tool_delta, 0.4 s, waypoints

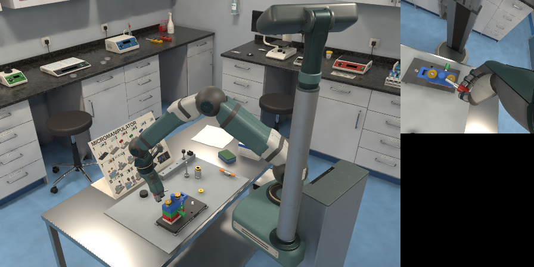R -180 933 1172, -10 88 47, 49 45 -74, 13, tips 15 33 124, 24 61 125, 6 61 125. Base. Camera 1125, 0 49 87, 100 0 0

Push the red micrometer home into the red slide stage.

R456589558473501457487t503523491i498489496m499489495 B500500500
